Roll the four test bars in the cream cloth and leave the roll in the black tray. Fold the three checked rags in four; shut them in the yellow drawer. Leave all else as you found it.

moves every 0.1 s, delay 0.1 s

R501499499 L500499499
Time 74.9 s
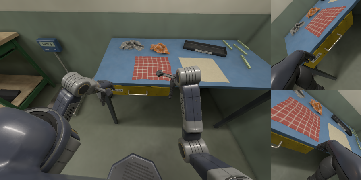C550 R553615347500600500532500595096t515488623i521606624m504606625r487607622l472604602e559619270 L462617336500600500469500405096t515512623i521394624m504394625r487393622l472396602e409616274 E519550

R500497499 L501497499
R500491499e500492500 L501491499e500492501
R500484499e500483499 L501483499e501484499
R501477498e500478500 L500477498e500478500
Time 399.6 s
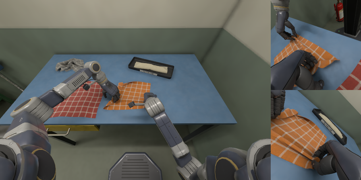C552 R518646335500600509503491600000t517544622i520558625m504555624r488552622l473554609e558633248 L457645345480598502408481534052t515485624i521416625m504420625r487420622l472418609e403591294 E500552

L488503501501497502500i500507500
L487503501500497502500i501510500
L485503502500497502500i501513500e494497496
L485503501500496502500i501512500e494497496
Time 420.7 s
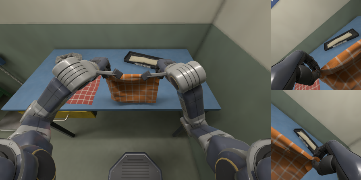C552 R529589341499595531496469595000t517544622i520558625m504555624r488552622l473554609e567615290 L467586340501595531497531405000t516457622i520443625m504443625r488447622l473445609e406595293 E500552

R500510500497500500500 L500510499497500501500
R500509505497500500500 L500509505496500501500
R500508510497500500500 L500508510496500500500
R500507512496500500500 L500507512497500500500
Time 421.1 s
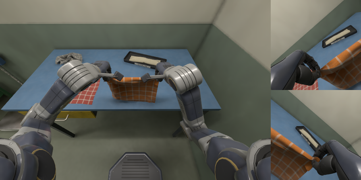C552 R529594342499596527496473596000t517544622i520558625m504555624r488552622l473554609e567618287 L467591341501597526497526403000t516457622i520443625m504443625r488447622l473445609e406598291 E500552

R500505511497500500500 L500506511498500500500
R500504510498500500500 L500505510498500500500
R500504510498500500500 L500504511498500500500
R500504511498500500500 L501503511498500500500
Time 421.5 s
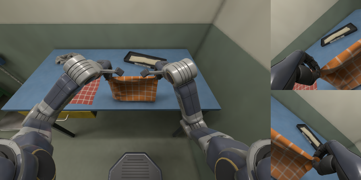C552 R529597347499598522496478597000t517544622i520558625m504555624r488552622l473554609e566617288 L467594346501598522497522402000t516457622i520443625m504443625r488447622l473445609e406598291 E500552

R500503512498500500500 L501503512498500500500
R501503512 L500503512
R500504512498500500500 L500503512499500500500
R500505512 L500504513498500500500e500495503
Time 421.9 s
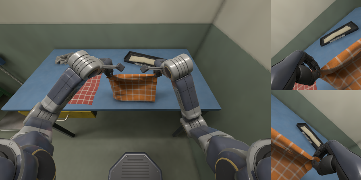C552 R529599353499598519496481598000t517544622i520558625m504555624r488552622l473554609e566616289 L467596352501598519497519402000t516457622i520443625m504443625r488447622l473445609e407598292 E500552

R500506513498500500500 L500506514497500500500
R500508514498500500500 L500508514
R500509515498500500500e503496505 L500510515498500500500
R501510515498501500500 L500511516497500500500
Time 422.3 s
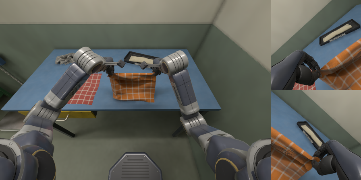C552 R528602359499599515496485599000t517544622i520558625m504555624r488552622l473554609e566615291 L467599358501599515497515401000t516457622i520443625m504443625r488447622l473445609e408597294 E500552

R501511516497501500500 L500512517498500500500
R500512516497500500500 L500513517498500500500
R499513516498499500500 L500514517498500500500
R500513516498500500500 L500514516498500500500
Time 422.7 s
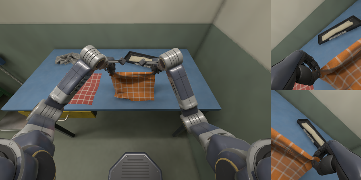C552 R528607367500599510497490599000t517544622i520558625m504555624r488552622l473554609e567613293 L466605366501599511497511401000t516457622i520443625m504443625r488447622l473445609e410597295 E500552

R500513516498500500500 L500514516498500500500
R500513516498500500500 L500514516497500500500
R500513515498500500500 L500513516497500500500e504495506
R500512514498500500500 L500512516498500500500
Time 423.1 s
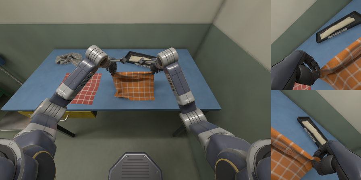C552 R528614374500600506497494600000t517544622i520558625m504555624r488552622l473554609e566612294 L466612374501600506497506400000t516457622i520443625m504443625r488447622l473445609e412597296 E500552

R500512514498500500500 L500513515498500501500
R500513514498500500500 L500514515498500500500
R500513514498500500500 L500513515498500500500
R500513515498500500500 L500513515498500500500
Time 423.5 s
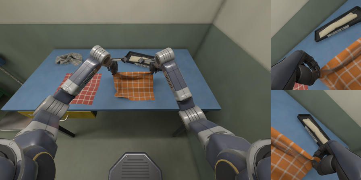C552 R528620381500600502496498600000t517544622i520558625m504555624r488552622l473554609e565610296 L466618381500600502496502400000t516457622i520443625m504443625r488447622l473445609e415596299 E500552

R500513514497500500500 L500514515498500500500
R500514514497500500500 L500514514498500500500
R501513514498500500500 L500514514498500500500
R500512512498500500500 L500513513498500500500
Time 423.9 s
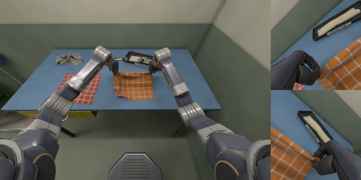C552 R528626388500600498496502600000t517544622i520558625m504555624r488552622l473554609e563607299 L466625388500600498496498400000t516457622i520443625m504443625r488447622l473445609e418595301 E500552

R500507507 L500508507
hold
hold
hold
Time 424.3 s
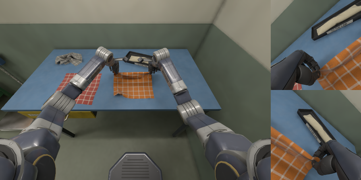C552 R528629390500600496496504600000t517544622i520558625m504555624r488552622l473554609e562606300 L466628391500600497496497400000t516457622i520443625m504443625r488447622l473445609e421594303 E500552

L500499499
hold
R500500499
hold
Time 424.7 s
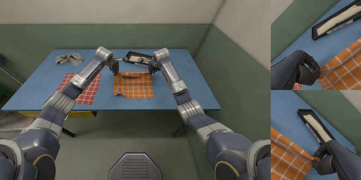C552 R528629390500600496496504600000t517544622i520558625m504555624r488552622l473554609e562606300 L466628391500600497496497400000t516457622i520443625m504443625r488447622l473445609e421594303 E500552

hold
hold
R501500495497500500500 L500500494496500501500
R501500492494500500500 L500500490493500501500
R500499491493500500500 L501499489493500500500
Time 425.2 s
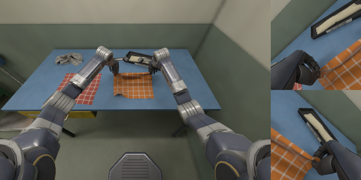C552 R528629389500600493496507600000t517544622i520558625m504555624r488552622l473554609e562606301 L466628389499600493496493400000t516457622i520443625m504443625r488447622l473445609e421594303 E500552

R500499490492500499500 L501499488493500500500
R500500489492500499500 L500500488492500500500
R500500489493500500500 L500501488492500500500
R500501490492500500500 L500501487492500501500e502494504
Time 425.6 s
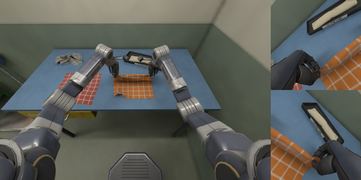C552 R528630385501598481496519598000t517544622i520558625m504555624r488552622l473554609e561603303 L466628384500598481496481402000t516457622i520443625m504443625r488447622l473445609e422592304 E500552

R500501489491500500500 L501501487491500501500e502493504
R501501489491500500500 L500502487491500501500e504494505
R501502489491500499500 L500502487491500500500
R500502488491500499500 L501502486491500500500
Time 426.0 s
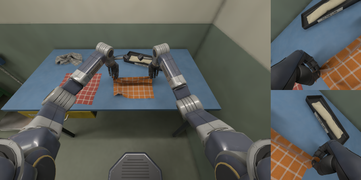C552 R528630380501595469497531595000t516544622i520558625m504555624r488552622l473554609e560601304 L466629378499595469497469405000t516457622i520443625m504443625r488447622l473445609e422590306 E500552

R500502487491500500500 L500502486491500500500
R501502488491500500500 L500503486491500500500
R500502488491500500500 L500503487491500501500
R500503488490500500500 L501503487490500501500
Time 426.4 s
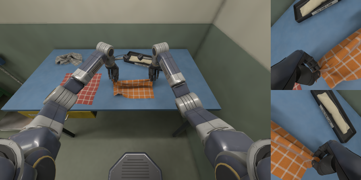C552 R528631374502590456497544590000t516544622i520558625m504555624r488552622l473554609e559599306 L466630372499590456497456410000t516457622i520443625m504443625r488447622l473445609e424590307 E500552

R501504488490500500500 L501504486490500501500
R500505488490500499500 L500505486490500500500
R500505487490500499500 L500506486489500500500
R500506487490500500500 L501506486489500501500
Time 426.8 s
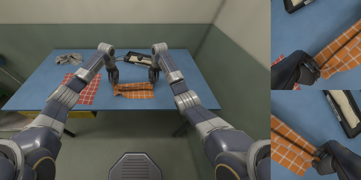C552 R528633369502582442497558582000t516544622i520558625m504555623r488552622l473554609e557597307 L466632366498582442497442419000t516457622i520443625m504443625r488447622l473445609e426589308 E500552

R501506488490500500500 L501506487491500501500
R501503492494500500500 L500504491495500500500
L500501496498500500500
hold
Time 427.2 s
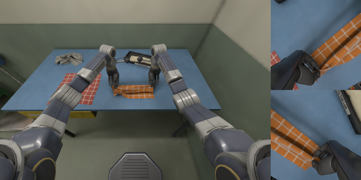C552 R528635365502574433497567574000t516544622i520558625m504555623r488552622l473554609e555595308 L466634361498574433497433426000t516457622i520443625m504443625r488447622l473445609e429589308 E500552

hold
R500500499
hold
hold
hold
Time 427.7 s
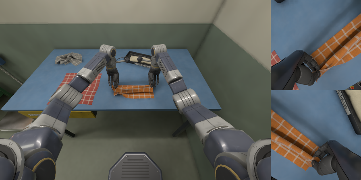C552 R528635365502575433497567574000t516544622i520558625m504555623r488552622l473554609e555595308 L466634362497574433497433426000t516457622i520443625m504443625r488447622l473445609e429589309 E500552

R500499506504500500500 L500500507504500500500
R500499513507500500500 L500500515508500499500
R501500516509500500500 L500500518509500499500
R500501517510500500500 L499501518509500500500
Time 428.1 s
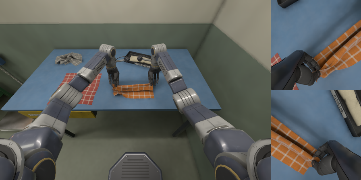C552 R528635369502579439497561579000t516544622i520558625m504555623r488552622l473554609e555595309 L466635366498579439497439421000t516457622i520443625m504443625r488447622l473445609e429589309 E500552

R500502517509500500500 L500502518510500500500
R500502518509500500500 L500502519510500500500
R500502521509500501500 L499503521509500500500e503494503
R500504523509500501500 L499504524509500499500
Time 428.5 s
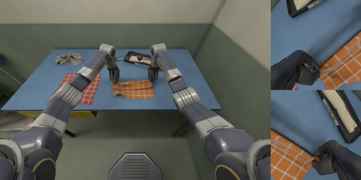C552 R528637378502587450497550587000t516544622i520558625m504555623r488552622l473554609e555594309 L466636376498587450497450413000t516457622i520443625m504443625r488447622l473445609e430588309 E500552

R500505525510500500500 L500505525510500499500
R500505525510500500500 L500505524510500500500
R500504519510500500500 L500504519509500500500
R500503512508500500500 L500503512508500500500
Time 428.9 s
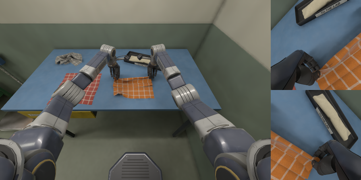C552 R528639390501593463497537593000t516544622i520558625m504555623r488552622l473554609e553591311 L466639388498593463497463407000t516457622i520443625m504443625r488447622l473445609e432586311 E500552

R501501502500500500500 L500501501500500500500
R500498493491500500500 L500498493491500500500
R500496485487500500500 L501496486487500500500
R500495480487500500500 L501496480487500501500
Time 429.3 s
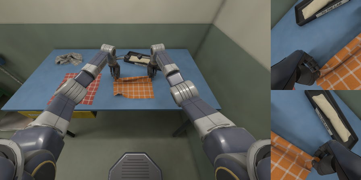C552 R528640391501591458497542591000t516544622i520558625m504555623r488552622l473554609e551587312 L466639388499591458496458409000t516457622i520443625m504443625r488447622l473445609e435584312 E500552

R501496478487500499500 L500496477487500501500
R501497478487500499500 L501497477487500500500
R500498478489500500500 L500499478489500500500
R500499478492500500500 L500500478492500501500
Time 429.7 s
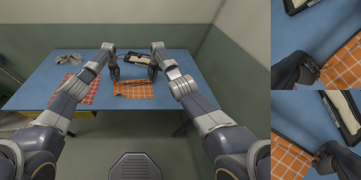C552 R528638382502581441497559581000t516544622i520558625m504555623r488552622l473554609e548581314 L466638378498581441497441419000t516457622i520443625m504443625r488447622l473445609e438582313 E500552

R501500478493500500500 L500500478493500501500
R501500477493500500500 L500500478493500500500
R501500479493500500500 L501500479493500500500
R501500481493500500500 L501501481493500500500e498500499
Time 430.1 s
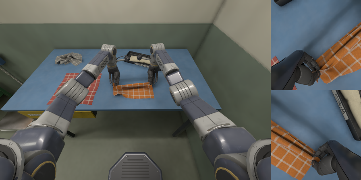C552 R528638372502574433497567574000t516544622i520558625m504555623r488552622l473554609e550586313 L466638369498574433497433426000t516457622i520443625m504443625r488447622l473445609e436585312 E500552

R501500486493500499500 L500501486493500500500
R501501491494500499500 L500501491494500500500
R500501495501500500500 L500501495501500500500
R500502497508500501500e514520491 L500502498508500500500
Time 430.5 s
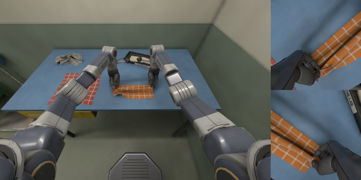C552 R528639367503568427498573568000t516544622i520558625m504555623r488552622l473554609e550586312 L467639364498568427497427432000t516457622i520443625m504443625r488447622l473445609e436585312 E500552

R501504498511500500500 L500503499511500500500
R501505499512500500500 L500503499512500500500
R500505500514500501500 L499504500514500499500
R500504500517500501500 L499504500517500499500
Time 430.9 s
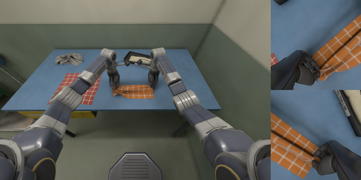C552 R528641368502580440497560580000t516544622i520558625m504555623r488552622l473554609e556597307 L466641365498580440497440420000t516457622i520443625m504443625r488447622l473445609e429591308 E500552

R501504500518500500500 L500503499518500499500
R500504500518500501500 L500502499518500499500
R500504500518500501500 L500502500518500500500
R501504501516500501500 L500503500516500500500
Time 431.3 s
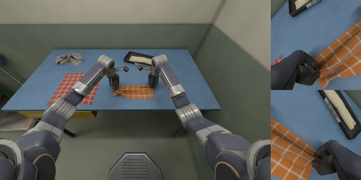C552 R528644370501593464497536593000t516544622i520558625m504555623r488552622l473554609e561609298 L466643366499593464497464407000t516457622i520443625m504443625r488447622l473445609e421600299 E500552

R500503500510500500500 L500502500510500499500
hold
hold
hold
